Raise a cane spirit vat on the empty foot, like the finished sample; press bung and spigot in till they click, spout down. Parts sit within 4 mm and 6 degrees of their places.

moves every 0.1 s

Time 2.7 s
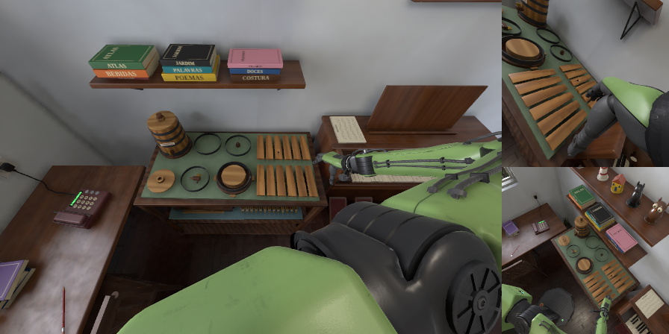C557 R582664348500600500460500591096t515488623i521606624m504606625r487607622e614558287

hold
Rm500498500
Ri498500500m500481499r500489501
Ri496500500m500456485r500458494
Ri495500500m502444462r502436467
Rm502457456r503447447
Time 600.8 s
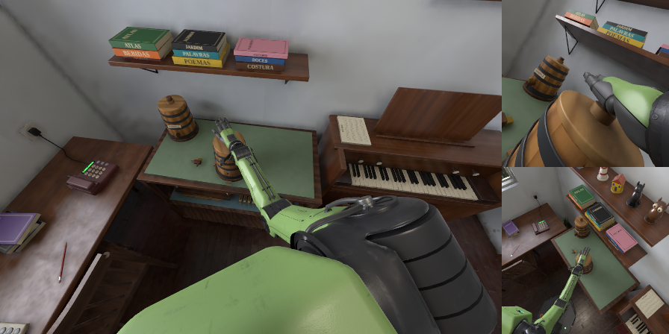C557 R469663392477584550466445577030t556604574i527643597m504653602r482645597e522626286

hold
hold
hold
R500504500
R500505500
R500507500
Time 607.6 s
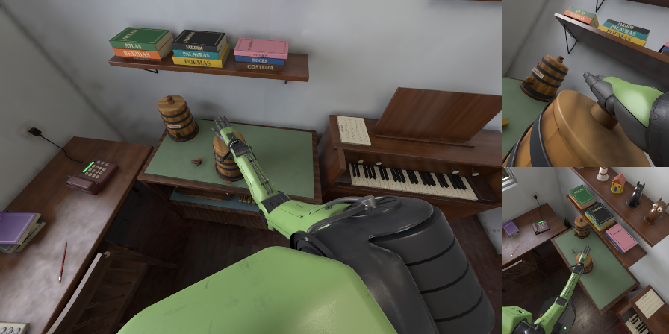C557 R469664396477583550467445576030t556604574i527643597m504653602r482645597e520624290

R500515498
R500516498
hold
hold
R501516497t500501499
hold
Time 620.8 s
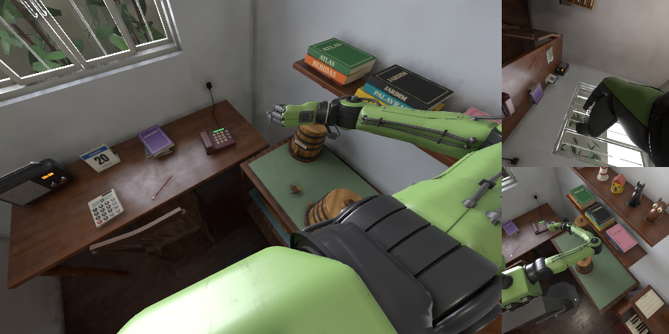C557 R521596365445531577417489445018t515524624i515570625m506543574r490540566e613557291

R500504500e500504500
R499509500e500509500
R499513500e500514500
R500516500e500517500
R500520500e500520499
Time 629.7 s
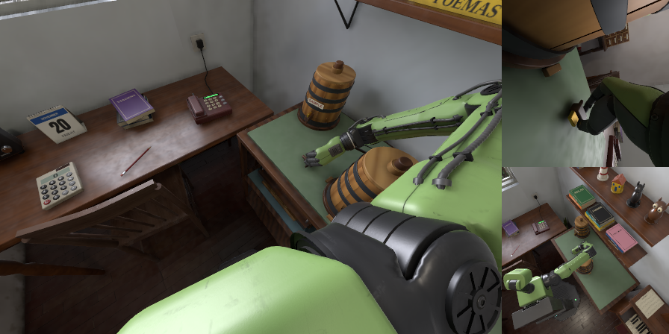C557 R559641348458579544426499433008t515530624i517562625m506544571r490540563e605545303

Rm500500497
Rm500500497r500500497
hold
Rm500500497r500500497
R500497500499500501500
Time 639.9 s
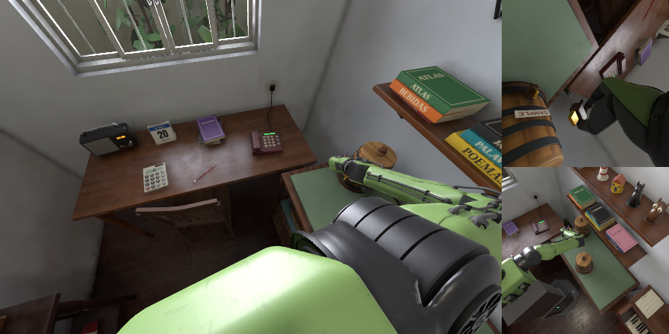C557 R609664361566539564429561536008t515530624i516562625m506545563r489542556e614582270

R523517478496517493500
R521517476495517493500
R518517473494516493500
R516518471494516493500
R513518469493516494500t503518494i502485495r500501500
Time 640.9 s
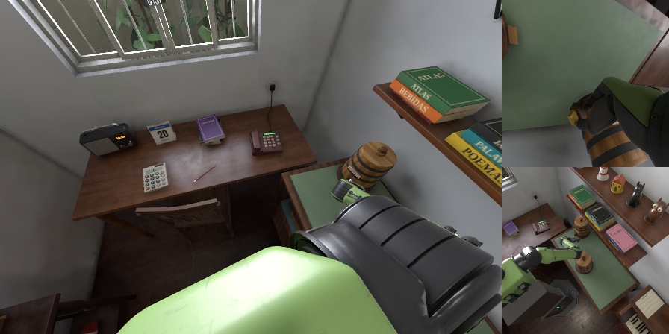C557 R624682325596529504472585544008t516531624i515562625m506545563r489543556e602604258

R493516462488514496500
R489515462487513497500
R485513463487512497500
R481512463486512498500
R476511464485512499500
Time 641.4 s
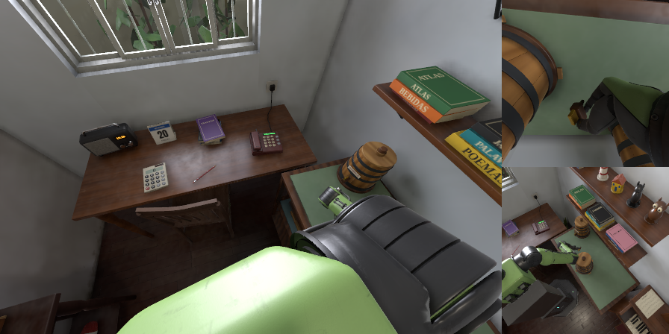C557 R616690303594521475485596526008t516531624i515562625m506545563r489543556e592614254

R472510465485511500500
R468509466485511500500t501517494
R464508468485510501500
R460507469486510502500
R459507470488510502500
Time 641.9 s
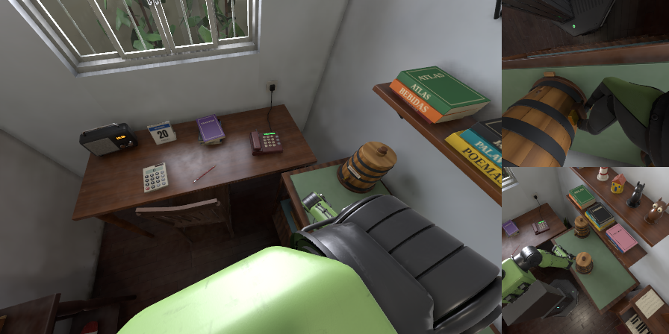C557 R596694284587514452485599501008t515531624i515562625m506545563r489543556e579624252

R461507472492511501500
R465507474495511500500
R471506478497510499500
R478505483499509498500
R485504490500506498500
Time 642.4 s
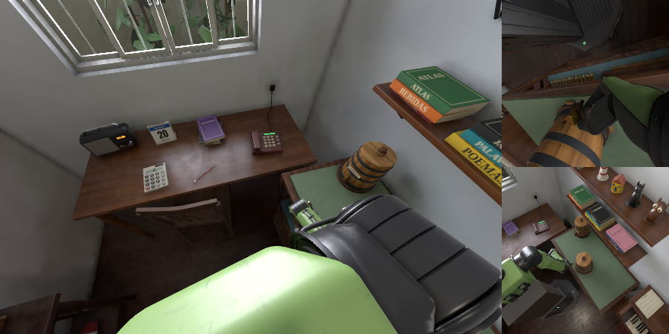C557 R581696271577509437486599497008t515531624i515562625m506545563r489543556e568628248

R491503495501504499500
R495502497
hold
hold
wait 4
R502500496499500500500
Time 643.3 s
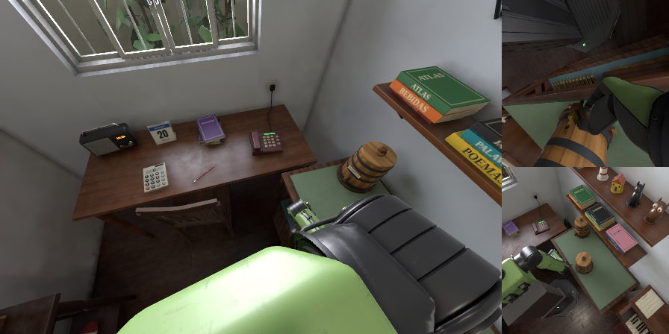C557 R579697270575509435486599498008t515531624i515562625m506545563r489543556e567629248

R503501491499499500500
R505502485
R506503482499499500500
R508503481499499500500
R508502483499499500500
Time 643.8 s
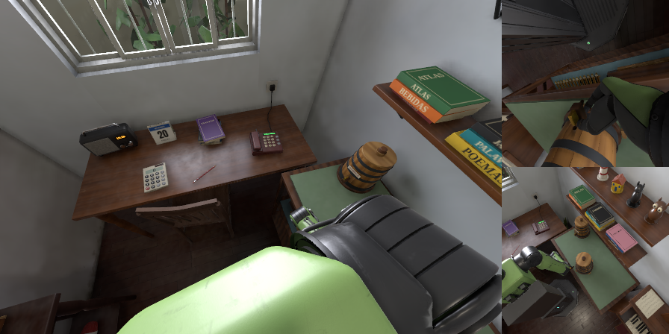C557 R582698262576508436486599496008t515531624i515562625m506545563r489543556e569628242

R507501486500499500500
R506501488
R506502490
R506501493500499500500
R505500496
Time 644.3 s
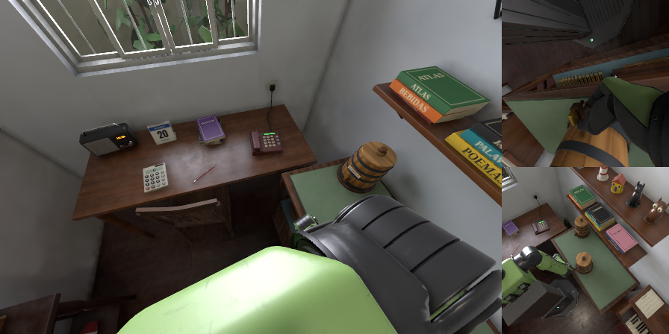C557 R585699256578508437487599496008t515531624i515562625m506545563r489543556e572626237

R504500498500500499500
hold
hold
R500500500t501517495
hold
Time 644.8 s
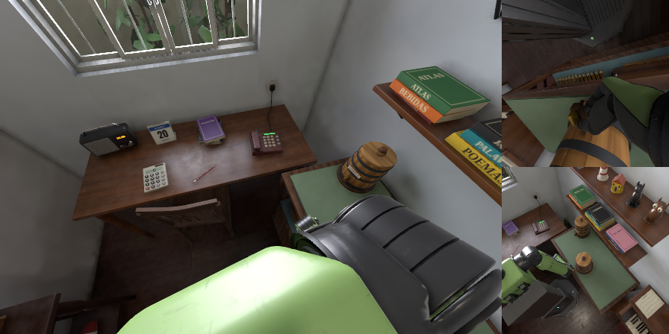C557 R587699256578507437487599496008t515531624i515562625m506545563r489543556e572625237

hold
R501500501500499500500
R503501501
R504501500
R504500501
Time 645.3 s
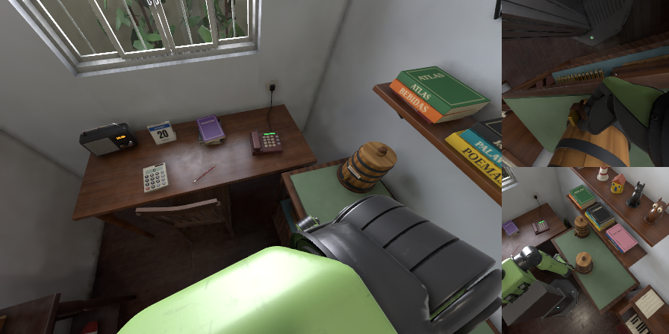C557 R588699256578507438488599496008t515531624i515562625m506545563r489543556e573625237

R503500501499499500500
R504500501
R505500501500499499500
R505500500
R504500500
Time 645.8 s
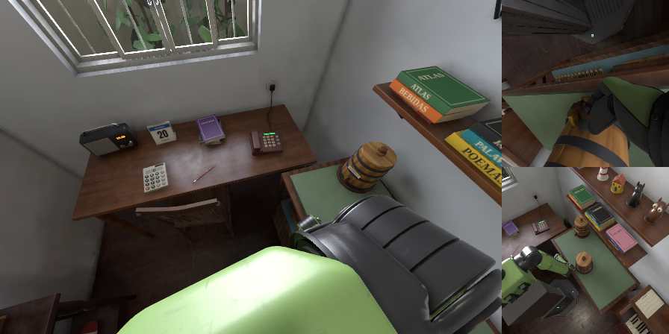C557 R590699256579507439488599495008t515531624i515562625m506545563r489543556e573625238

R503500501
hold
hold
hold
Rt501524491i504477491
Rt502527489i505474489
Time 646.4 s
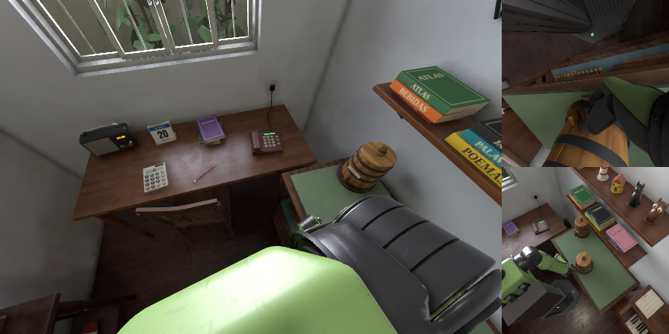C557 R591699257579506439488599495008t515531624i515562625m506545563r489543556e574625238

R501500500t502528489i505473489
R502500500500499500500
R503500501
R504500501
R503500501500500499500
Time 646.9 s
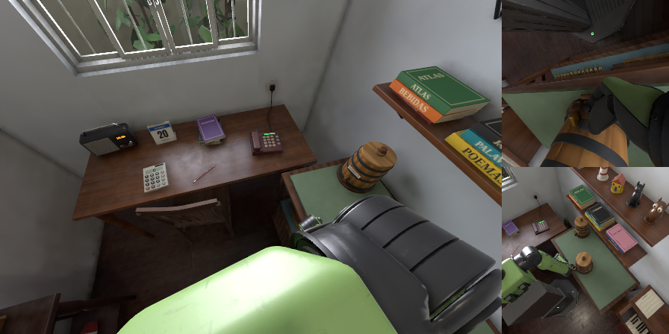C557 R592699257580506440489599495007t514531624i515562625m506545563r489543556e574625238

R504500501
R505500501
R505500501500499500500
hold
R505500500
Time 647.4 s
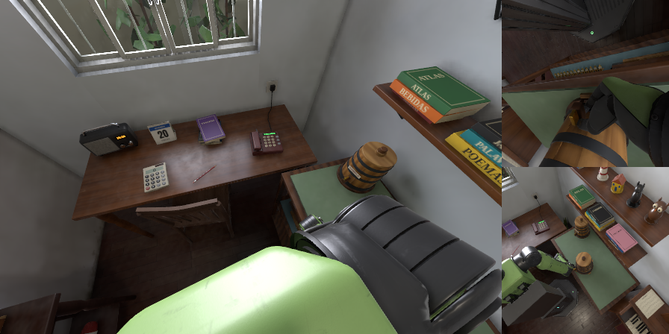C557 R593699257580506440489599495007t515531624i516562625m506545563r489543556e575625239

hold
hold
R506501500
R507501500
R508501500500500499500
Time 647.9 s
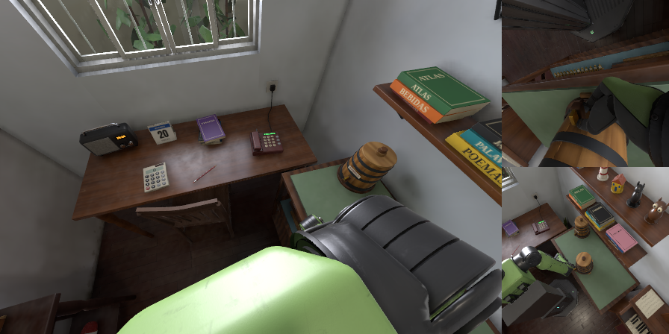C557 R594699257580506440490599495007t516531624i516562625m506545563r489543556e575625239

R509501500
R508501500
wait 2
R504501499t500525490i504475490
R502502498t499524491i504477491
R500502498499500501500t499523492i503478491
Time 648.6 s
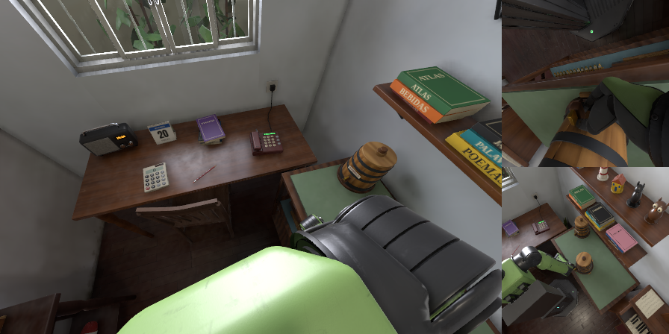C557 R593699257580505440490599495008t517531624i519562626m506545563r489543556e575625239

R498501497t499522492i501479492
R497501497t498522492i500480492
R496501497
R496501498t499521493i502481493
R496501499500500501500
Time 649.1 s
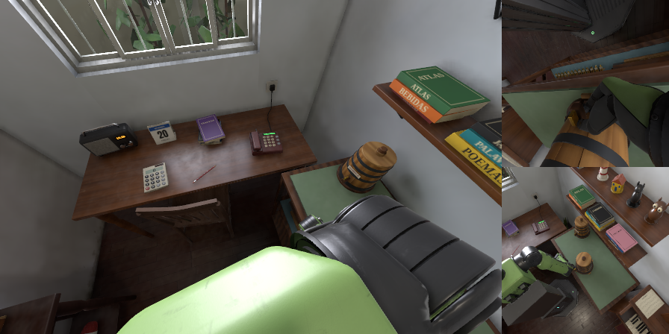C557 R592699257579506440489599495008t515530624i515562625m506545563r489543556e574625239

hold
R497501499
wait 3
Rt501521493
hold
hold
R497501500500501500500t501518494i503484494
R496500500t500516495i502486495
Rt500515496i502487496
Rt500513496i502488496
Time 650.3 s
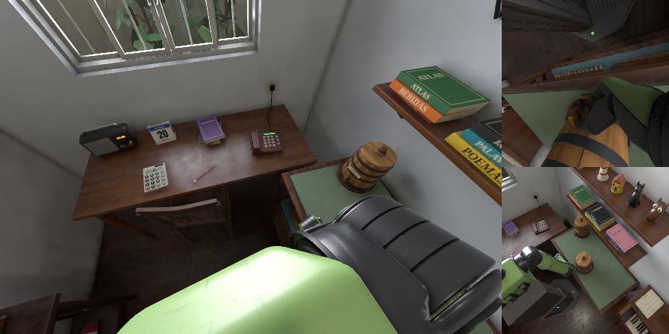C557 R592699257579506439489599495008t515530624i515562625m506545563r489543556e574625239

hold
Rt500512497i502489497
Rt500509498i501492498
R496501502t500503499i500497499
R496500504501500500500t500499500i500501500
R496500505t500498500i500502500
R497500506t500498500i500503500
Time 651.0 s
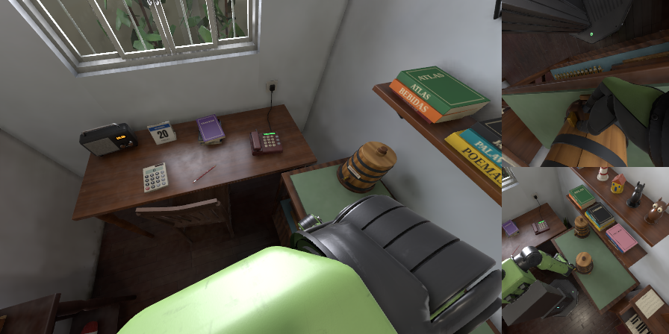C557 R591699258579506439489599496011t514528624i515564626m506545563r489543556e574625239

R497500507
R497500508500500500500t501500500m500500502r500499503
R495499509m500500504r500499505
R494498510500500501500m500499504r500499505
R491497512m500499507r500499505
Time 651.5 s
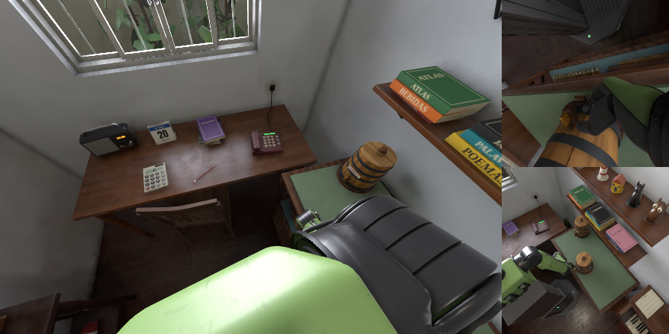C557 R589699263579507439488599496013t515528624i515566626m506544566r489542560e572626242

R487494513500501501500m500500505r501499505
R483489514m500501504r501499504
R479484515501501501500m500500502r500499503
R477479513505499503500m500500502
R477476511509497505500
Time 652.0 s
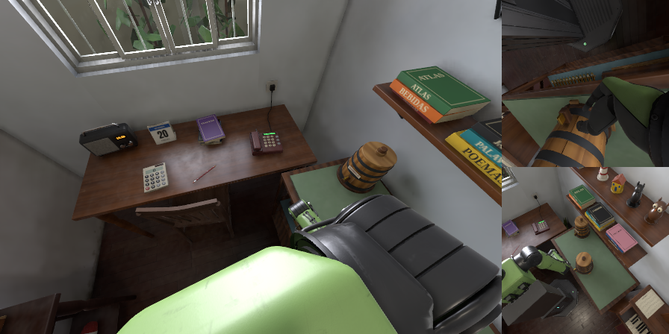C557 R579692270578512439484599500012t515528624i515566626m507544572r490540566e570628244

R481478508510496506500m500500502
R486482505509496506500
R493490502506498503500
R498497501
hold
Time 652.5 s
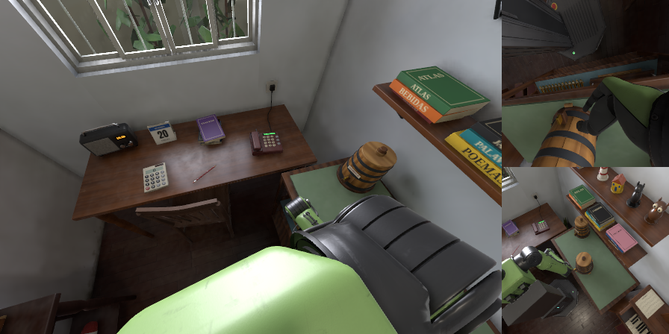C557 R572685273580526445477596512012t515528624i515566626m507544574r490540566e572626239

hold
hold
hold
hold
hold
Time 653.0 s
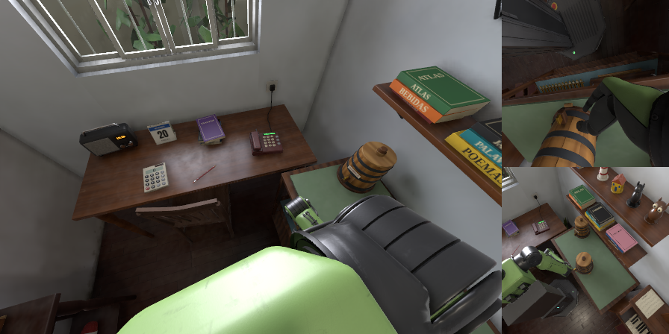C557 R573685273580526445477597512012t515528624i515566626m507544574r490540566e572626239

hold
hold
hold
hold
hold
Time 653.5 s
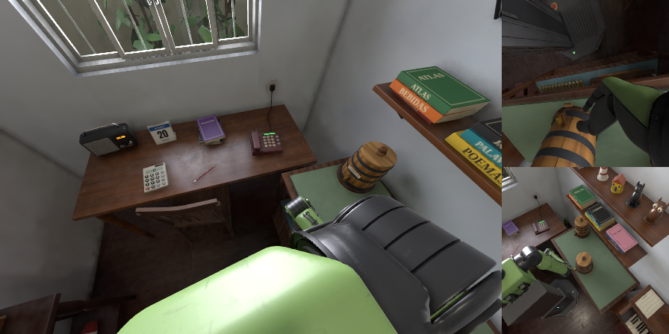C557 R573685273580526445477597512012t515528624i515566626m507544574r490540566e572626239

done
